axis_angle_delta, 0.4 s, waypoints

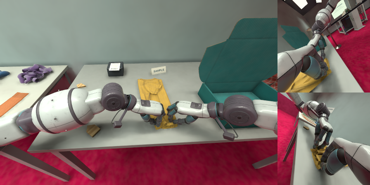R 542 -209 24, 19 27 -94, 54 77 33, 3, tips 22 47 151, 30 68 153, 6 73 153. L 531 -118 34, 2 -31 -95, -3 95 -31, 0, tips 20 -50 153, 33 -61 154, 5 -63 154. Base. Head -5 42. Camera 248 -7 489, 74 -7 -67, -9 -100 0

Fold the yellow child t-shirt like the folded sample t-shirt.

right position: 0.0 0.0 -0.3; gripper: 0.7; thumb: -0.1 -0.4 0.2; index: 0.0 0.2 0.1; middle: 0.0 0.0 0.1
left position: 0.0 0.0 0.0; gripper: 0.0; thumb: 0.5 -2.9 -1.2; index: -0.4 1.8 -0.8; middle: 0.1 0.9 -0.5
base: 0.0 0.0 0.0
head: -0.1 -0.1
